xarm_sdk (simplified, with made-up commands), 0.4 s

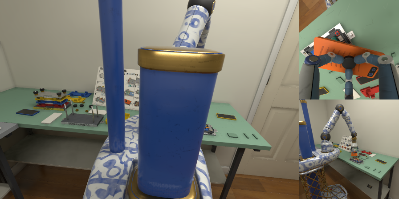R 375 -147 82, -1 0 -100, 88 48 -1, 28, tips 0 -22 132, 19 10 132, -19 10 132. Base. Camera -432 29 504, 92 6 -40, 9 -100 5
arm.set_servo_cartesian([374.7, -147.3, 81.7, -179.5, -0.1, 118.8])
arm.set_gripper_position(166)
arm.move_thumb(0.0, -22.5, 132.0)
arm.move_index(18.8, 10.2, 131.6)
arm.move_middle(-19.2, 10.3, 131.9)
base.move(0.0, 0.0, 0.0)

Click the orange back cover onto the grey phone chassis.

arm.set_servo_cartesian([364.2, -201.8, 82.8, -179.9, -0.4, 155.5])
arm.set_gripper_position(77)
arm.move_thumb(0.0, -16.4, 129.0)
arm.move_index(9.3, 5.0, 125.3)
arm.move_middle(-8.7, 5.0, 125.6)
base.move(0.0, -0.1, 0.0)
